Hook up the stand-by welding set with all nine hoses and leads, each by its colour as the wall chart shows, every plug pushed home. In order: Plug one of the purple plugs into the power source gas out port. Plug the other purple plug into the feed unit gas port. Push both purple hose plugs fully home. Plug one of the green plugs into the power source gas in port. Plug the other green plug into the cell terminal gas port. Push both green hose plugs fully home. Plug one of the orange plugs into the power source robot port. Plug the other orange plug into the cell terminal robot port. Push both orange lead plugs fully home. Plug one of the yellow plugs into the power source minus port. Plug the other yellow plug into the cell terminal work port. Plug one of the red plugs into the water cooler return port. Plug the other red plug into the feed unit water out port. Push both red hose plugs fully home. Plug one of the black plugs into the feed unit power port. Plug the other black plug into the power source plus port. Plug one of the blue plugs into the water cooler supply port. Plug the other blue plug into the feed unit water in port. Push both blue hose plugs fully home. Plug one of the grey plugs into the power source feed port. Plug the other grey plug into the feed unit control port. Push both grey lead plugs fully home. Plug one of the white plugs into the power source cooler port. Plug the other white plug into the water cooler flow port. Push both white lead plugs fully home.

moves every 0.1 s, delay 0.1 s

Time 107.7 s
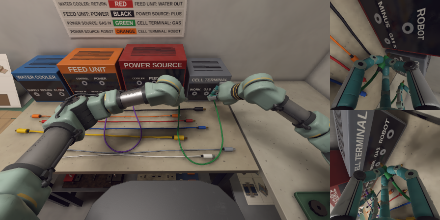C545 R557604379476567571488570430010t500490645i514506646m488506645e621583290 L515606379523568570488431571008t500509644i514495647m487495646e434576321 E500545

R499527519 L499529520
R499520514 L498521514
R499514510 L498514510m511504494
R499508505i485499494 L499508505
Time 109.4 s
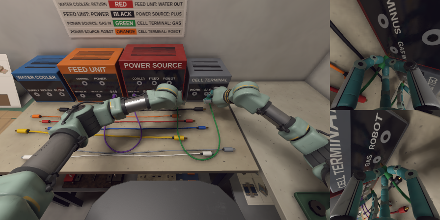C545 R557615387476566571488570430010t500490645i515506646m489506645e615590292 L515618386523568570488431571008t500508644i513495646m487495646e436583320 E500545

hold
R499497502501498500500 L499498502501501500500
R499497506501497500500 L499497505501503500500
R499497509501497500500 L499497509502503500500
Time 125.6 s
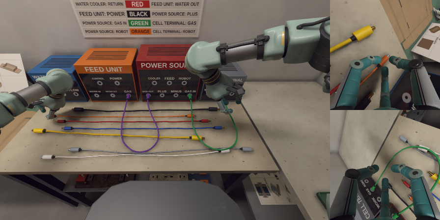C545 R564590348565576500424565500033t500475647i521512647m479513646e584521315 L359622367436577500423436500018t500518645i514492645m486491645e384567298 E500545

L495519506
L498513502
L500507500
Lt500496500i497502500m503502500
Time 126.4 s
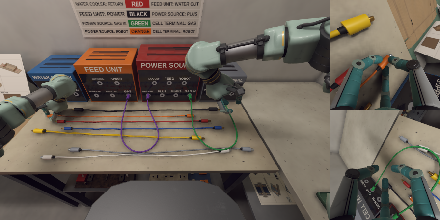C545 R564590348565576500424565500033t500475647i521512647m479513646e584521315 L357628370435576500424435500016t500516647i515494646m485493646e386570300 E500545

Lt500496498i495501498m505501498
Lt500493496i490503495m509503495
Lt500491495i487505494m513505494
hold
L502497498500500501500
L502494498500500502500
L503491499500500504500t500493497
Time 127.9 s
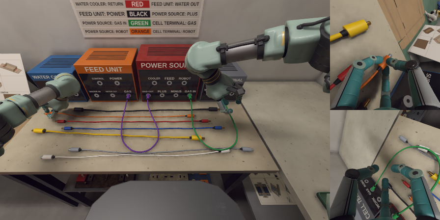C545 R564590348565576500424565500033t500475647i521512647m479513646e584521315 L358623369429570500430429500011t500511644i514495646m486494645e387569300 E500545

hold
L501496498i486502493
R500499499 L500489496m514502494
R498498499 L498480493501499500500
R493496500 L495471489t500499500
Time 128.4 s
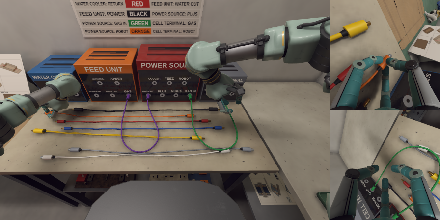C545 R564590348565576500424565500033t500475647i521512647m479513646e584521315 L358622369428570500430428500011t500511644i514494646m486494646e386568300 E500545

R487492502 L492464485500498500500
R478487505500499500500 L490458481500498501500
R470482507 L488456477500497501500m514502493
R459479510500498500500 L487459476500497500500
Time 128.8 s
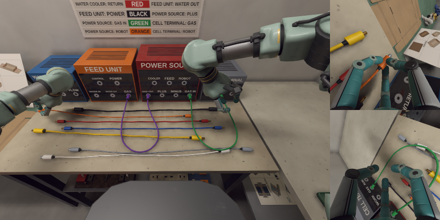C545 R561588349565576500424565500033t500475647i521512647m479513646e581520315 L356613366428570499430428499011t500511644i514494646m486493646e382565297 E500545

R450478512 L487465475500497500500
R442480514500498500500e441498508 L487473477500497500500i485502493
R438484516501497501500 L489480479500497500500t500501500
R436492516 L491487482
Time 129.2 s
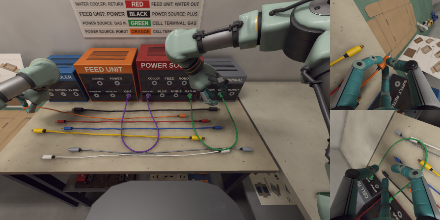C545 R547582353565576501424565498033t500475647i521512647m479513646e567516317 L352603359428570497430428497011t500511644i514494646m486493646e376560291 E500545

R437501516501497501500 L493492485500498500500
R442510514500497500500 L495495488m515502493
R448516513 L496496491500498501500
R457519510 L498497493t500501501
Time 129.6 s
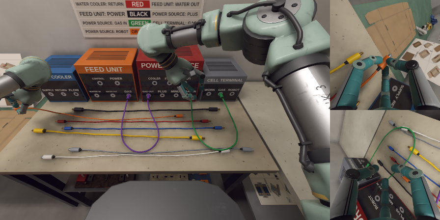C545 R526582359565576503424565496033t500475647i521512647m479513646e543521319 L349600354428570496430428495012t500512644i514493646m486493646e373558287 E500545

R467520508501498501500
R477517505
R485513503
hold
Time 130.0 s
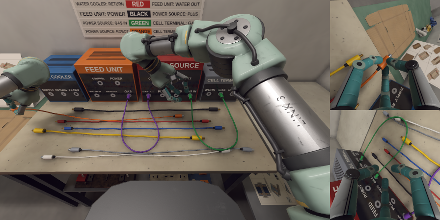C545 R515588362564576504424564495033t500475647i521512647m479513646e534528319 L348600353428569495431428495012t500512645i514493646m486493646e373558287 E500545

hold
R500501499
hold
hold
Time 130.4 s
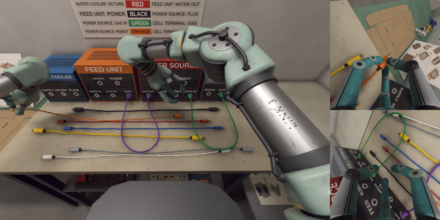C545 R513590362564577505424564495033t500475647i521512647m479513646e533529319 L348600353428569495431428494012t500512645i514493646m486493646e373558287 E500545

R501499498
hold
hold
R501498498
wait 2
R501507498
R500516499500499500500
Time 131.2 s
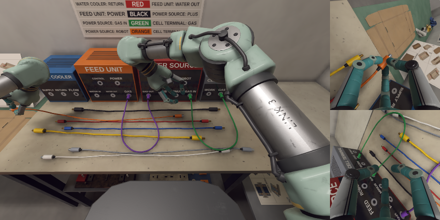C545 R513590362564577505424564495033t500475647i521512647m479513646e533529319 L348600353428569495431428494012t500512645i514493646m486493646e373558287 E500545

R499528499
R499536500
R499544500500499500500
R500547500e496544506
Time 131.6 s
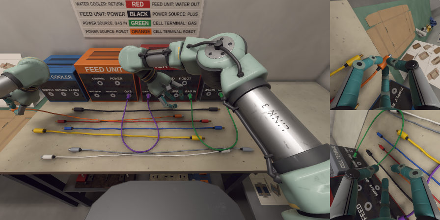C545 R513600362564577505424564494033t500475647i521512647m479513646e532537321 L348600353428569495431428494012t500512645i514493646m486493646e373558287 E500545

R500545499500499500500
R500539499
R500529499
R500520499
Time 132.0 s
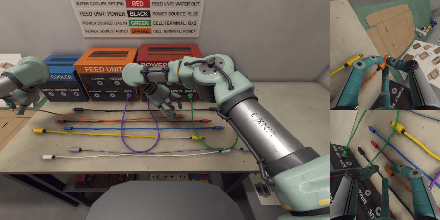C545 R512612363564576505424565493033t500475647i521512647m479513646e532545322 L348600353428569495431428495012t500512645i514493646m486493646e373558287 E500545

hold
hold
hold
hold
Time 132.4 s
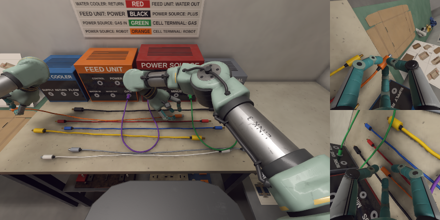C545 R512616363564576506424564493033t500475647i521512647m479513646e531550322 L348599353428569495431428494012t500512645i514493646m486493646e373558287 E500545

R504504503t500504500i497498500m503498500
R507509508t500504499i496497499m503498499
R511517515t500503500i497498500m502498500
R513521517t500503499i496498499m503498499
R512524516500501500500t500506498i492496497m507496497
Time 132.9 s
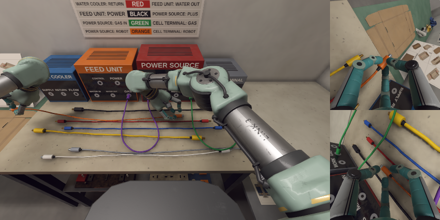C545 R514619366564576505424564493026t500479647i518510646m482511646e531553322 L348599353428569495431428494012t500512645i514493646m486493646e373558287 E500545

R509524511t500499500i500501500m500500501
R506520506t500498501
R504514501i504502502
R502508499
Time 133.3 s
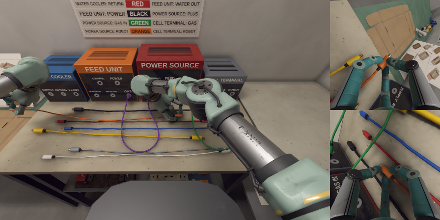C545 R516626370564576504424565494024t500480646i517510646m483510646e529561321 L348600353428569495431428495012t500512645i514493646m486493646e373558287 E500545

Rt500504500i497498500m504498500
Rt500505500i496498500
R502502498t500505500m504499501
Rt500505500i500502501m500502501
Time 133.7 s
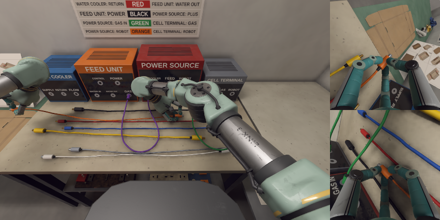C545 R516628370564576505424565494018t500483647i515507646m485507646e529563321 L348599353428569495431428494012t500512645i514493646m486493646e373558287 E500545

Rt500503499i497500499m503500499
Rt500507497i491497497m508497497
Rt500510495i486495494m513494494
Rt500511495i486494493m514494493
hold
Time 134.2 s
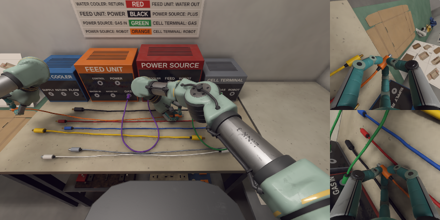C545 R516628370564576505424565494014t500485646i514506646m487506646e528563321 L348600353428569495431428494012t500512645i514493646m486493646e373558287 E500545

R501498498500500499500
R500495497500500498500
R500491497501500496500i487495494
R499489497501500494500
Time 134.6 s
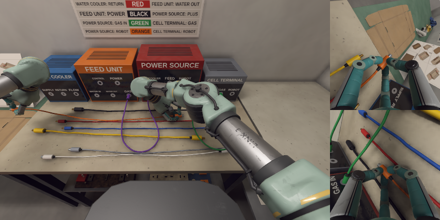C545 R516628370566575505425566494012t500488646i514506646m487505646e527563321 L348600353428569495431428494012t500512645i514493646m486493646e373558287 E500545

R498486497501500493500
R498485497501500493500
R499488497
hold
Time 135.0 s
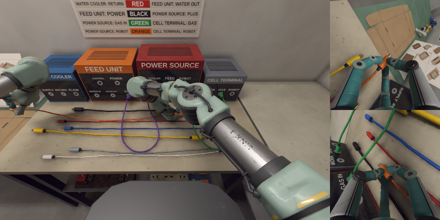C545 R515624370571571505430571495010t500490644i514506646m487506646e523563319 L348600353428569495431428494012t500512645i514493646m486493646e373558287 E500545

hold
hold
hold
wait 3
R503498497
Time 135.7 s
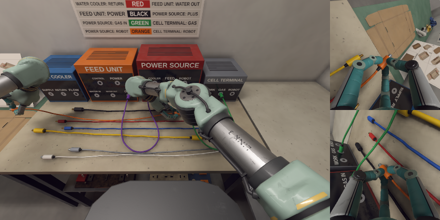C545 R515623370572570506431572495010t500491644i514506646m487506646e522563318 L348599353428569495431428494012t500512645i514493646m486493646e373558287 E500545

hold
hold
hold
R502498497
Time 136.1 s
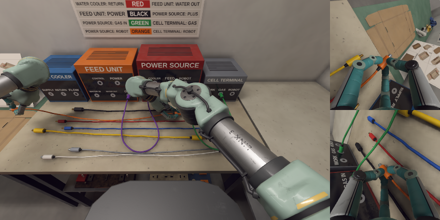C545 R515623370572570506431572495010t500491644i514506646m487506646e522563319 L348600353428569495431428494012t500512645i514493646m486493646e373558287 E500545

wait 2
R501487497500499500500 L502498498500502500500
R501476496500497500500 L503498498500503500500
R500465492500496500500 L503497495500504500500
R500460487500495500500 L504495490500505500500
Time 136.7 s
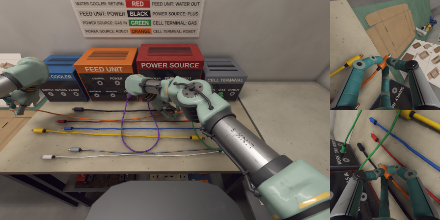C545 R515620370572570507431572494010t500491644i514506646m487506646e523561319 L348600352428569496431428496012t500512645i514493646m486493646e373558286 E500545

R499457479500495500500 L504493483500506500500
R500455470500494500500 L504492476500507500500
R499457459500494500500 L504489466500507500500
R500461449500494500500 L504487458500507500500
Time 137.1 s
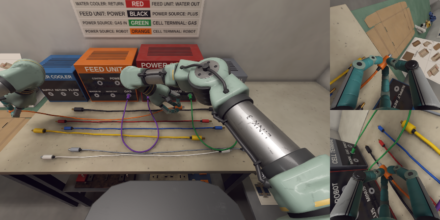C545 R514605363571569512431572489010t500491644i514506646m487506646e531543321 L349598347428569501431428501012t500512645i514493646m486493646e368557279 E500545

R500468439500494500500 L504484450500507500500
R500473431499494500500 L503483444500507500500
R501477428499494500500 L504482442500507500500
R502479428499494500500e500459486 L506482443500507500500
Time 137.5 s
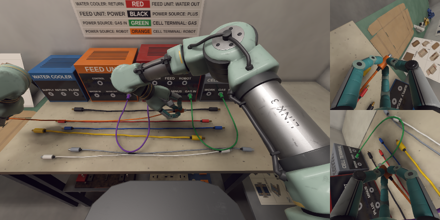C545 R514597347570570517432572485010t500491644i514506646m487506646e535529320 L350594334428569507431428505012t500512645i513493646m486493646e363555268 E500545

R504481435499493500500e500466487 L512483450500508500500
R508482445500492499500e502472489 L519484461500509500500
R512484459500491499500 L529485475499510500500
R517485472500490500500 L538486489499511500500
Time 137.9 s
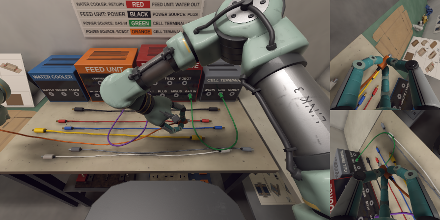C545 R515592328569569523434572480010t500491644i514506646m487506646e536517316 L353590320429569514432428511012t500512645i514493646m486493646e358553254 E500545

R522486486499488500500 L548487504499513500500
R526487498500487500500e518492499 L557488515500515500500t500499500e509489533
R529488509500485500500e537497504 L564488525500517500500e514481545
R531488515500485499500 L569488530500517500500e519471552
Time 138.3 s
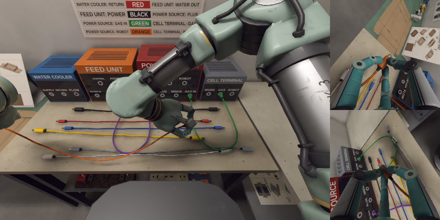C545 R521588324566569531437573472010t500491644i514506646m487506646e541512315 L367587321432569523434428521012t500512645i514493646m486493646e359552256 E500545

R533489518500484500500 L571489531500517500500e524466555
R534489520500484499500t500504498i487493493e548500501 L571488531500517501500e529465555
R534488521501484499500 L571488529500518500500e533466553
R534488521501484499500 L571489527500518500500e534469550
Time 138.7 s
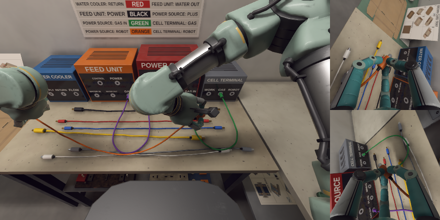C545 R530585330560569542443573461010t500491644i514506646m487506646e555512316 L388583332436569535439427532012t500512645i514493646m486493646e365542272 E500545

R534488521501483499500 L571490525500518500500
R534489521501483500500 L571490523501518500500
R534489523501483500500 L571489522501518500500
R535489523501484500500 L572490520501518500500
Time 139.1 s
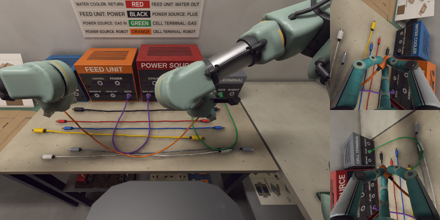C545 R541581339550568553452573451010t500490644i514506646m487506646e576515315 L412580341445568548448427544012t500512645i514493646m486493646e379531290 E500545

R534489523500484500500e563529490 L572490516500518500500
R534489522501484499500e563532487 L572491513500518500500e544494538
R534490521501484499500e562538484 L572491510500517500500e546496537
R535491519501485499500 L573492508500517500500
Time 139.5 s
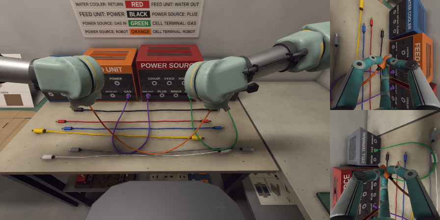C545 R550578346541568561461573444010t500490644i514506646m487506646e595524311 L434578347455568557457427553012t500512645i514493646m486493646e392527302 E500545

R536492517501485499500 L574492505500517500500
R537492515501486500500 L575493503500517500500
R537493512501486500500 L575493501500516500500
R537493510501486500500 L575494500500516500500e555502526
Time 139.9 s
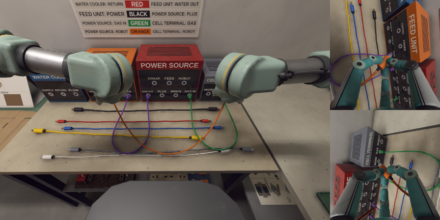C545 R559577351532568566469573439010t500490644i514506646m487506646e608534306 L453576349464568563466427559012t500512645i514493646m486493646e404525309 E500545

R536494508501486499500 L574494501501516499500e555506523
R536494506501486499500 L574494502500516499500e553513522
R535494505501486499500e535541463 L574494503500516499500e554514519
R535494504501486499500e533536460 L574494504500515500500e554519518
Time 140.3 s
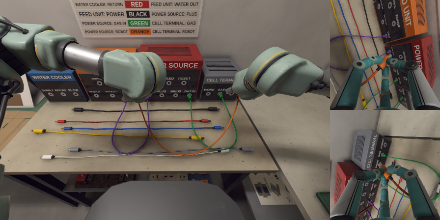C545 R570575354522568570479573436010t500490644i514506646m487506646e622547297 L476575350475568569476427564012t500512645i514493646m486493646e420525317 E500545

R535494502501485499500e530530458 L574494504501516500500e554521515
R535494501501485499500 L573495505501516500500e553525513
R534494501501486499500 L571495506501515500500e551528511
R532497503501487499500 L567497508500514499500
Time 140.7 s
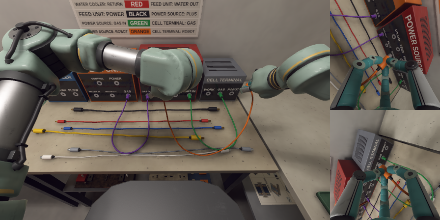C545 R580574355511567573489574433010t500490644i514506646m487506646e631556284 L500573352486568572487427567012t500512645i514493646m486493646e437529322 E500545

R528502506501488499500i487495493 L559500511500513499500
R524509510501490499500 L550504515500511499500
R518517515501492499500 L539509519501509500500
R513525520501494500500 L529514523501507500500e524551503
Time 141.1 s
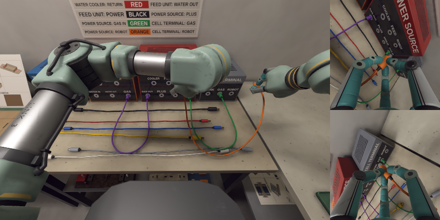C545 R589576359502567574498574433010t500490644i514506646m487506646e638560272 L520574357496568573496427568012t500512645i514493646m486493646e453541324 E500545

R508533524501496500500e501512496 L518519527e515552502
R504539528e494522507 L509523530
R501543531 L503525532
R499546532 L500527533501501499500
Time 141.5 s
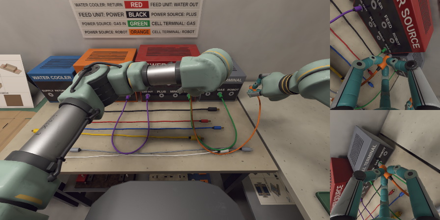C545 R592588367499566575500575434010t500490644i514506646m487506646e637565272 L525581366499568573499427568012t500512645i514493646m486493646e457556325 E500545

R499547533 L499527534
R498547533 L499527534e503535496
R498545531 L499525532
R498541529 L499524529
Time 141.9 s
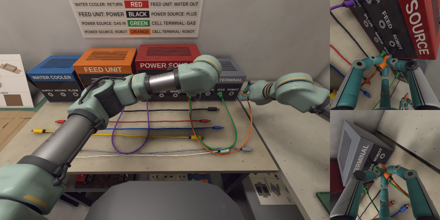C545 R592602377499567575500575433010t500490644i514506646m487506646e633574277 L525590377499568573499427568012t500512645i514493646m486493646e457566324 E500545

R499535525 L499519525
R499528520 L499516520
R499521515 L499511514
R498514510 L499508510
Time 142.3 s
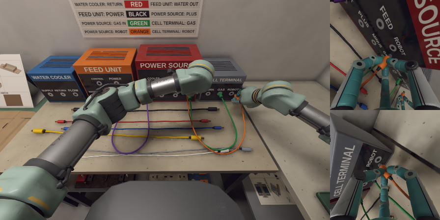C545 R592613385499566575500575434010t500490644i514506646m487506646e629579281 L525596384499568573499427568012t500512645i514493646m486493646e458569323 E500545

hold
R499503502
hold
hold
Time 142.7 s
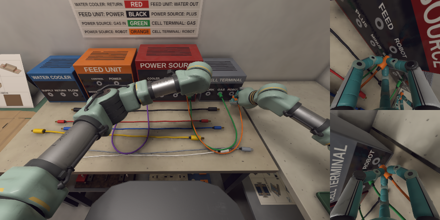C545 R592615386499566575500575434010t500490644i514506646m487506646e628581282 L525597386500568574499426568012t500512645i514493646m486493646e459570323 E500545

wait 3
R498498499 L497498499
R496497500 L495499499
hold
hold
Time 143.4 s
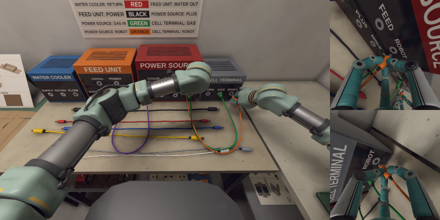C545 R591615387499566575500575434010t500490644i514506646m487506646e627581282 L524597386500568574499426568012t500512645i514493646m486493646e458570323 E500545

R498498500
hold
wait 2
R499498500 L498498501499500500500
R499498502499499500500 L499498504
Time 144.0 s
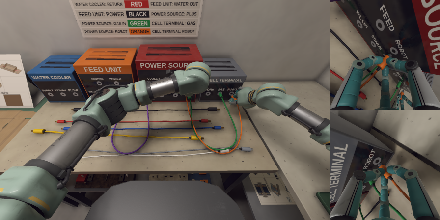C545 R591615387499566575500575434010t500490644i514506646m487506646e627581282 L524597386500568574499426568012t500512645i514493646m486493646e458570323 E500545

R500498505 L499498508498500500500
R500498507 L499499510
R500498507 L499498510
R499498507 L499498509499499500500
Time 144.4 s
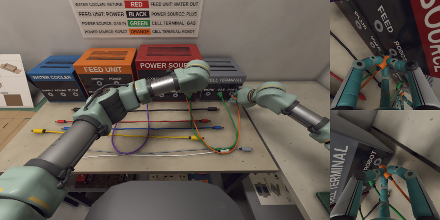C545 R591615389499567574501574433010t500490644i514506646m487506646e626581284 L524597388499569572499428569012t500512645i514493646m486493646e459569323 E500545

R499498507 L499498508
R499498507 L499498507
R499498506 L499499505
R499498504 L499498504
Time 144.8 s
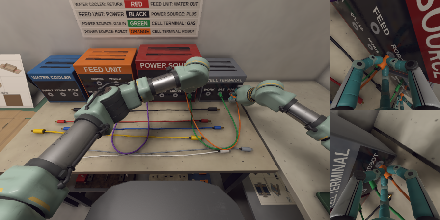C545 R591615391498567574501574433010t500490644i514506646m487506646e625581285 L524597391499570572499428570012t500512645i514493646m486493646e460568323 E500545

R499498503
hold
hold
hold
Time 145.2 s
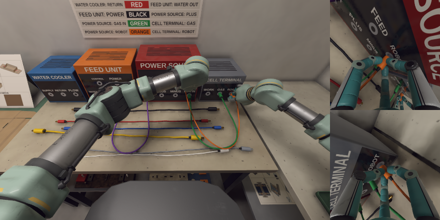C545 R591615392498567574501574433010t500491644i514506646m487506646e625581287 L524597392499570572499428570012t500511645i514492646m486492646e461568323 E500545

R499499501501500500500i487495494m513493493 L498500501501501500500
R499499502
R499499502502500500500 L498500502502502500500
R499499502502501500500
